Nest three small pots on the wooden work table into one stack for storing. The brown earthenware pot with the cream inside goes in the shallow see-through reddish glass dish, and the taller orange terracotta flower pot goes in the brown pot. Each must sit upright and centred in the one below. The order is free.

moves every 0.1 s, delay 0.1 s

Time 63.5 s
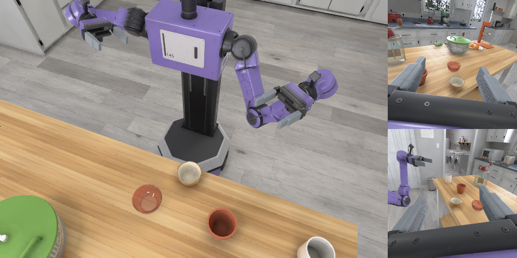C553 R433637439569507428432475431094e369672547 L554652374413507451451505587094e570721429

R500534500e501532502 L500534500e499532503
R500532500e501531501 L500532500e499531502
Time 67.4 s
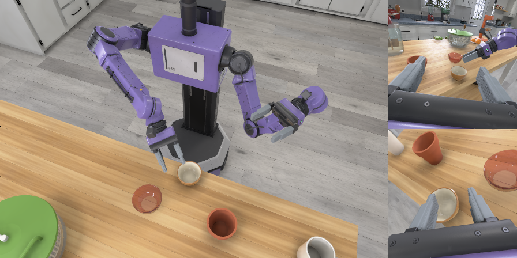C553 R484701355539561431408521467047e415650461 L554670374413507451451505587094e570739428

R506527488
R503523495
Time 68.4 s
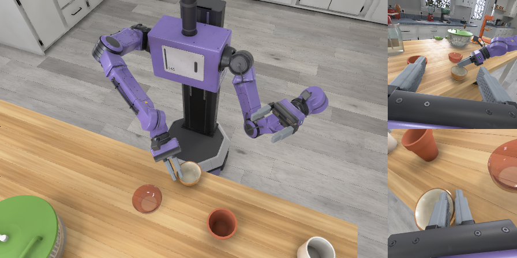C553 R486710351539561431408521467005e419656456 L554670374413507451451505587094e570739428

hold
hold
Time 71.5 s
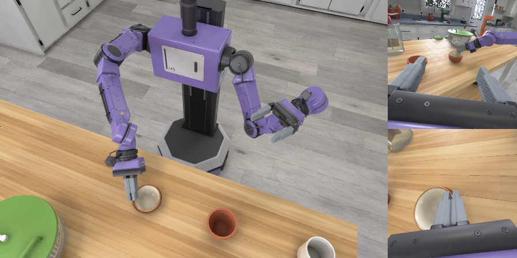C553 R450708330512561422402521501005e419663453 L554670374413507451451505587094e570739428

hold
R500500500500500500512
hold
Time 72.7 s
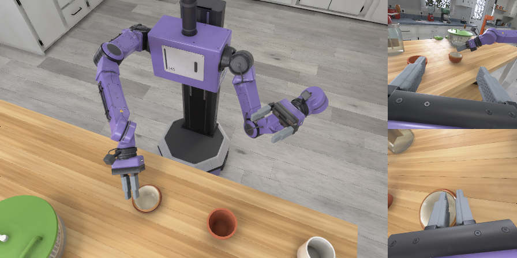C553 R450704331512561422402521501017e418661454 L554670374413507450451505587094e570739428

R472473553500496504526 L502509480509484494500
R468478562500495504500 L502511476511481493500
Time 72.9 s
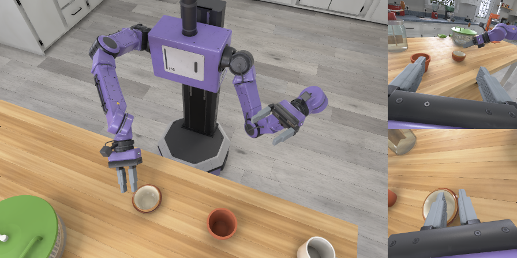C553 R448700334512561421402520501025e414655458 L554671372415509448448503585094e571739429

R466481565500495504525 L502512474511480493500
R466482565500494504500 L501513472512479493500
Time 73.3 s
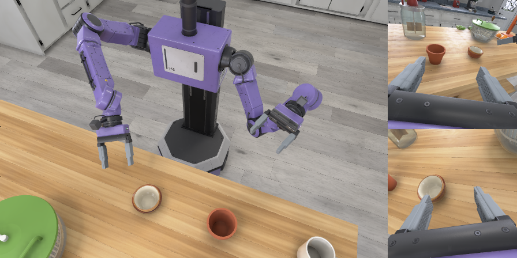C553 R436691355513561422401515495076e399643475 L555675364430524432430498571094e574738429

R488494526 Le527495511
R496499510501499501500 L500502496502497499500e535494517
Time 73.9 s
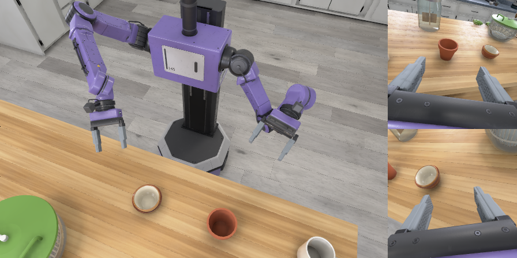C553 R431688366514561422401512491076e392640486 L555677358441532426421496561094e587735435

Le537484523
Le535481524
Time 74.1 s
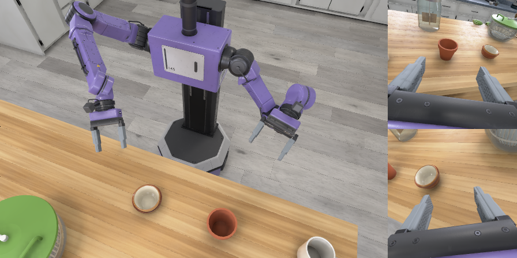C553 R430688366514561422401512491076e392640486 L555677358441532426421496561094e593733439

Le534479524
Le532477524
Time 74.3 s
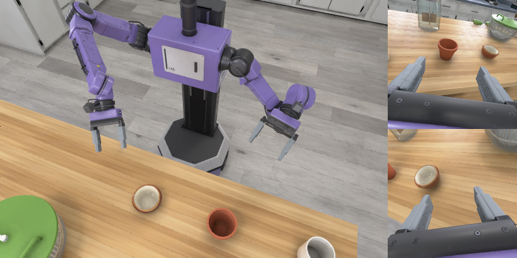C553 R430688366514561422401512491076e392640486 L555677358441532426421496561094e599730442

Le530475523
Le527474522
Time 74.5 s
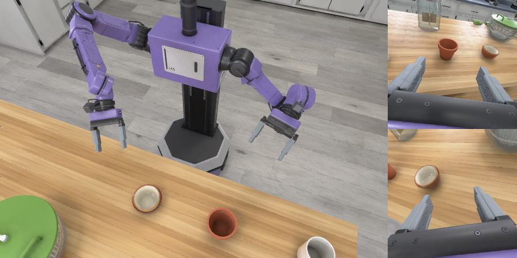C553 R430688366514561422401512491076e392640486 L555677358441532426421496562094e604727446

Le525473522
Le523472521
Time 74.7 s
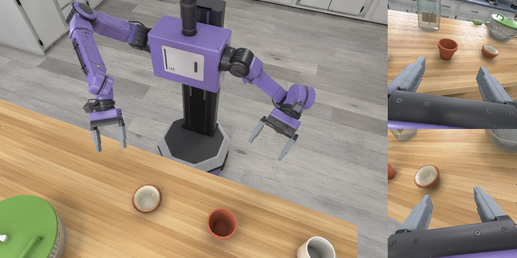C553 R430688366514561422401512491076e392640486 L555677358441532426421496562094e609723450

Le521472520
Le518472518
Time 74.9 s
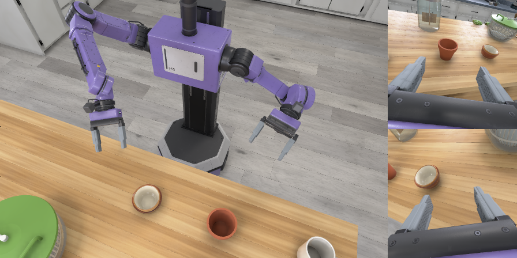C553 R430688366514561422401512491076e392640486 L555677358441532426421496561094e612718454

Le516472517
R497498504500500500518 L499501496501498499500e513471511
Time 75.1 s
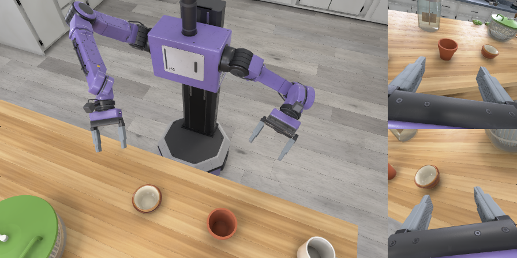C553 R430688366514561422401512491076e392640486 L555677358441532426421496562094e616714457

R492495514500499501500 L496507487505492497500e510469500
R488493521500498502500 L492512477508486495500
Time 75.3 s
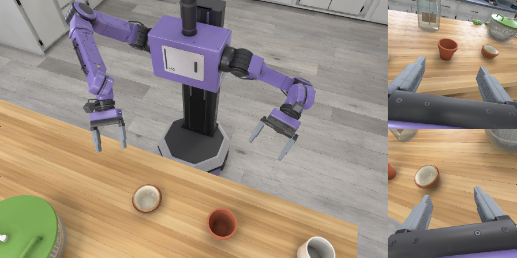C553 R430688366514561422401512491083e392640486 L555677358441532426421496561094e618709459

R490494519 L486516469510481493500
L480519464511480493500
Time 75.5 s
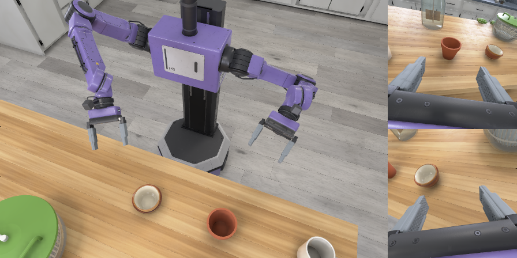C553 R429687369514561422401511491094e390639489 L554679355446537424418495556094e619704458

L473522460511480492500
L466525457511481493500
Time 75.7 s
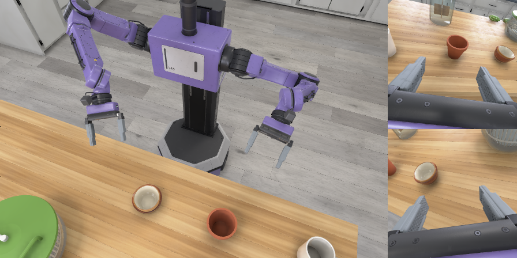C553 R427686372514561422401510490094e388639491 L551681350456543421412496547094e619698453

L458526457510483494500
R499500500 L453525459508485495500
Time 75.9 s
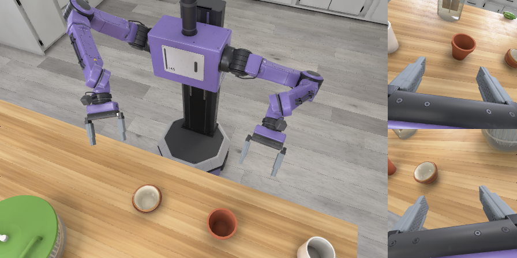C553 R427687372514561422401510490094e388639492 L547686343466550420407496537094e617689445

L450523461506487495500
L452521464505490496500
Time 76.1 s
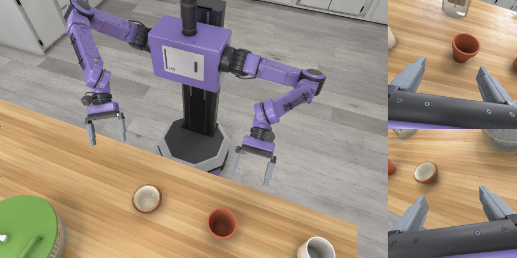C553 R427687372514561422401510490094e388639492 L540690336474555421404497529094e613679437

L457519469504492497500
L467514476503494498500
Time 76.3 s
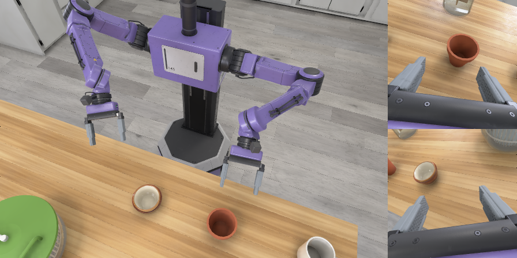C553 R427687372514561422401510490094e388639492 L534693332479558421403498524094e605671429

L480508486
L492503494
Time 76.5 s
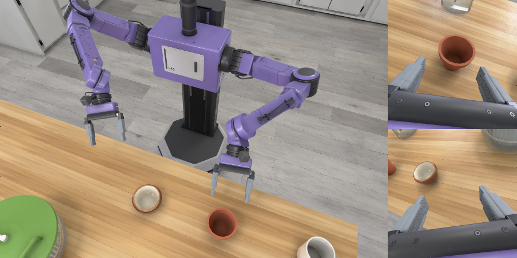C553 R427687372514561422401510490094e388639492 L525696326484560422402499520094e598666423

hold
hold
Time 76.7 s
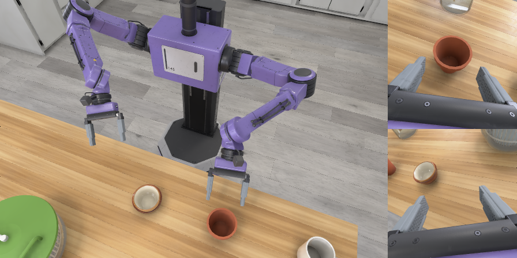C553 R427687372514561422401510490094e388639492 L523697324486561422402500518094e596665421

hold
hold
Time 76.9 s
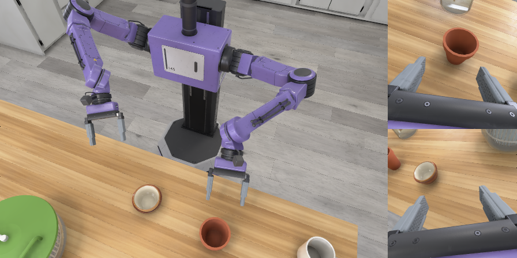C553 R427687372514561422401510490094e388639492 L523697324486561422402500518094e596665421

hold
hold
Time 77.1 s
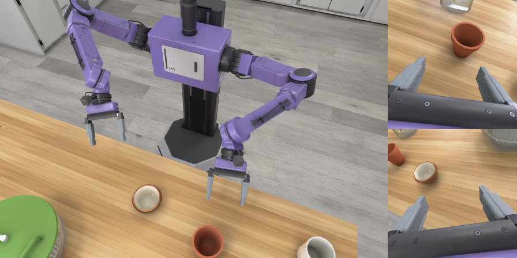C553 R427687372515561422401510490094e388639492 L523697324486561422402500518094e596665421

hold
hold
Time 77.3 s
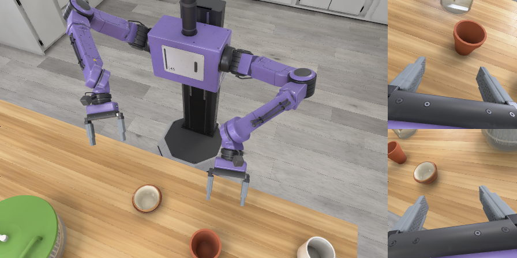C553 R427687372515561422401510490094e388639492 L523697324486561422402500518094e596665421

L494505490499502500500
L488511479499505500500
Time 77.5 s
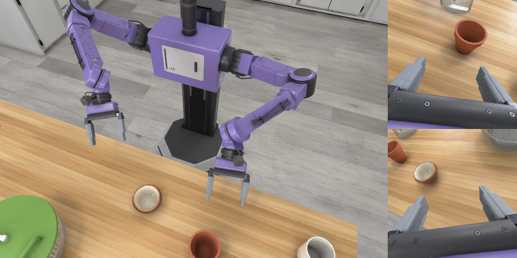C553 R427687372515561422401510490094e388639492 L523697324486561422402500518094e596665421

L480519464498509500500
L474524455498511501500e468502478
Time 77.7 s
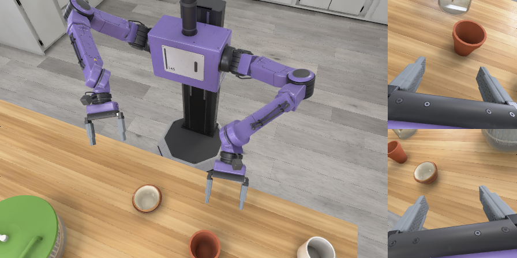C553 R427686372514561422401510490094e388639492 L522699321484560422402500521094e594665420

L471526450498512501500e461504475
L471525450498512501500e457506475
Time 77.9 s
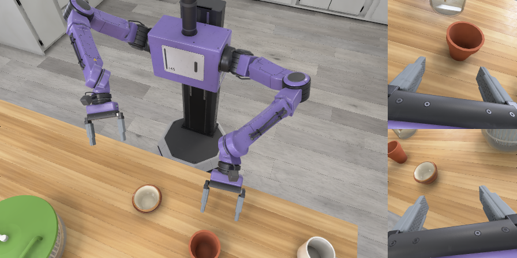C553 R427687372514561422401510490094e388639492 L518703313479560423404500527094e590666416

L474520455498510501500e457506478
L478515460498507501500e457503482
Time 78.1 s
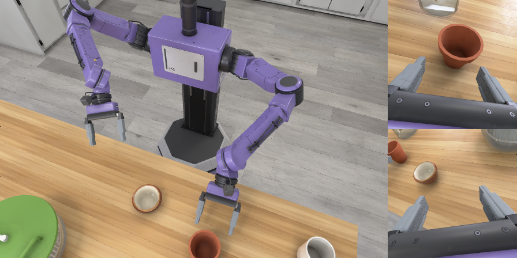C553 R427687372514561422401510490094e388639492 L513707305473559424406500533094e583666412

L484509468e461498487
L488504475e467497491
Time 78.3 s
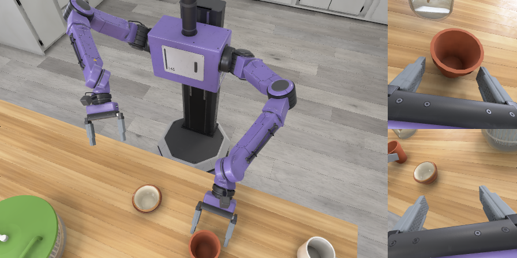C553 R427687372514561422401510490094e388639492 L510710299470558424407500536094e576667409

L493500485e478496495
L497499492499500500500
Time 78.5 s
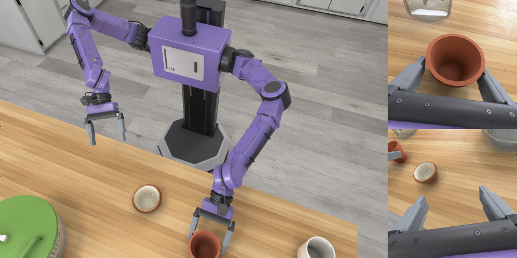C553 R427687372514561422401510490094e388639492 L508711295470558424407500537094e571667407

hold
hold
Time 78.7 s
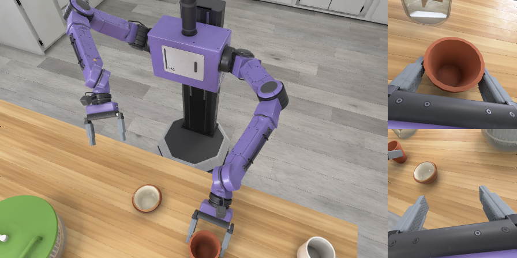C553 R427687372514561422401510490094e388639492 L507710294469558424407500537094e568666406

hold
L500500500500500500460
L500500500500500500460
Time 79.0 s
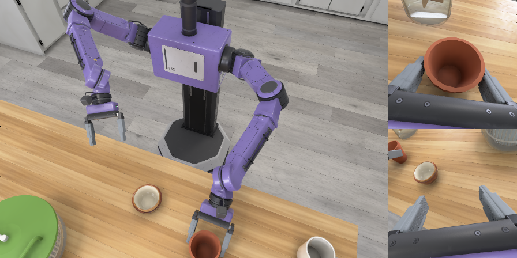C553 R427687372515561422401510490094e388639492 L508710294470557424407500537094e568666406

L500500500500500500460
L500500500500500500490
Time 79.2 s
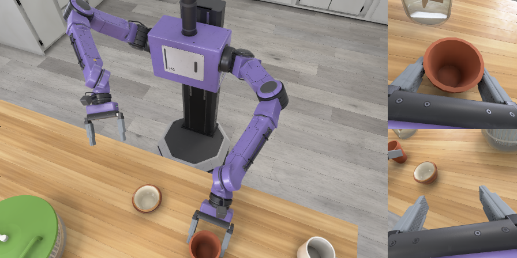C553 R427687372515561422401510490094e388639492 L508710294470557424407500537092e568666406

L500500500500500500490
L500500500500500500490
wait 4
L500491500
L500482501
L497467503500501500500
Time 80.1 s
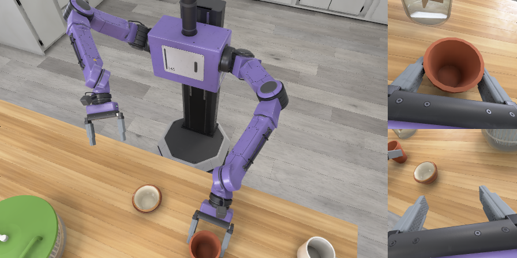C553 R427687372515561422401510490094e388639492 L508710294470557424407500537092e568666406

L493458507500502500500
L482455516499505500500
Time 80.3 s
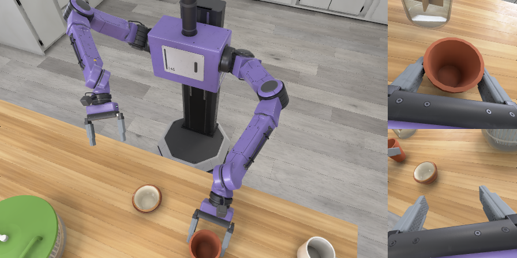C553 R427687372515561422401510490094e388639492 L507707294470558424407500537092e568665407

L472460524500508500500
L467472528500509500500
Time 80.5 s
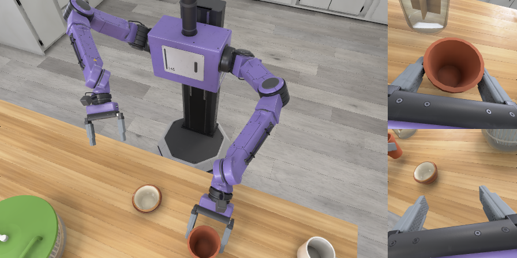C553 R427687372515561422401510490094e388639492 L506699295468558425408500539092e568663407

L469483526500509500500e501488505
L478492519
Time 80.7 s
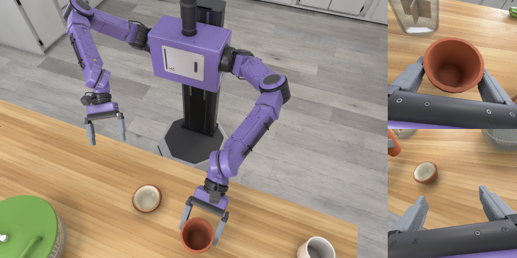C553 R427687372515561422401510490094e388639492 L500694299465558426410500543092e568660408

hold
hold
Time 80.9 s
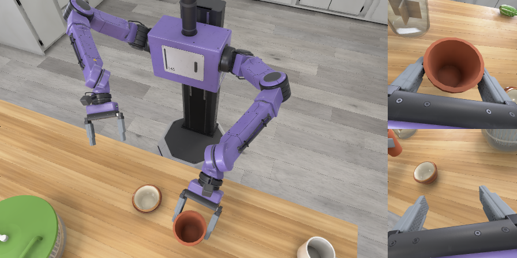C553 R427687372515561422401510490094e388639492 L496692303462558428412500547092e569658409

L500499501500501500500
hold
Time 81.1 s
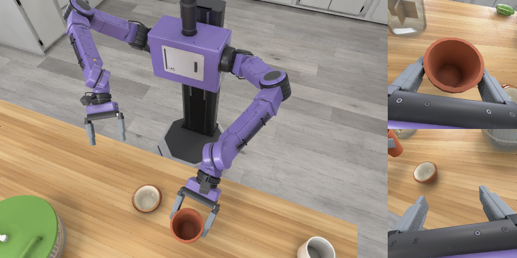C553 R427687372515561422401510490094e388639492 L495692304461558428412500548092e568658409

hold
hold
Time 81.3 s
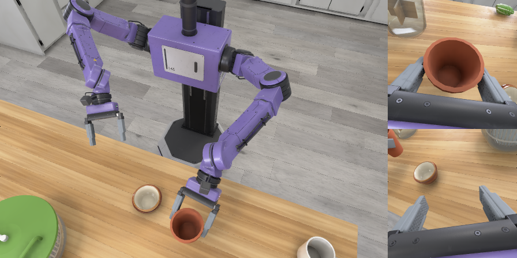C553 R427687372515561422401510490094e388639492 L495692304461558428412500548092e569658409

L500500500
L495499504500501500500
L487499511500503500500
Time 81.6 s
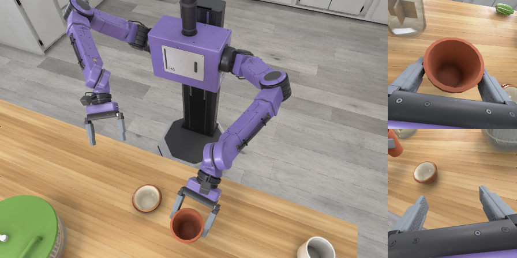C553 R427687372515561422401510490094e388639492 L495692304460558429413500549092e569658409

L475497521500507500500
L464496531500510500500
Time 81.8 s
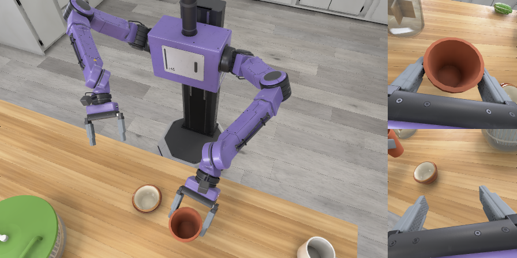C553 R427687372515561422401510490094e388639492 L494692305460558429413500549092e569658409

L455495539500513501500
L450496544500514501500e496493502
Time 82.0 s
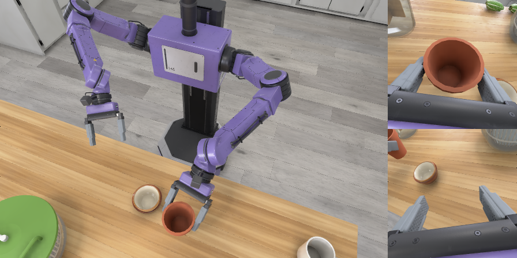C553 R427687372515561422401510490094e388639492 L489691309457558431415500553092e569658410

L448498546500515501500e493493501
L448500546500516500500
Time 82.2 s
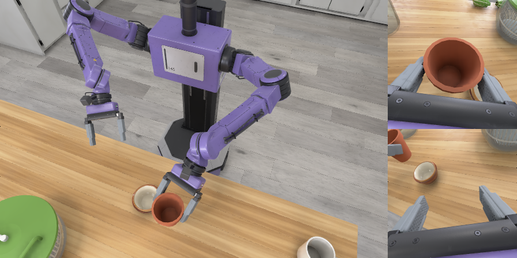C553 R427687372515561422401510490094e388639492 L479691317450558435421500561092e568657410

L452507542500515500500
L459517536500512500500
